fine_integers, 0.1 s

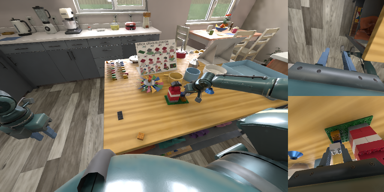R 482 -485 879, 49 -12 -86, 26 97 1, 31. L 417 295 930, 0 1 -100, -17 -99 -1, 41. Base. Head -20 44. Camera 107 -28 1338, 68 -25 -69, -34 -94 0
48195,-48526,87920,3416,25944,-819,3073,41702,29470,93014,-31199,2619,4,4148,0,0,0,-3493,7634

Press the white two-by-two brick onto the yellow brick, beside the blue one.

48413,-47896,87557,3014,25984,-769,7,41686,29431,93059,-31201,2622,-4,4148,-12,7,-1,-3493,7634
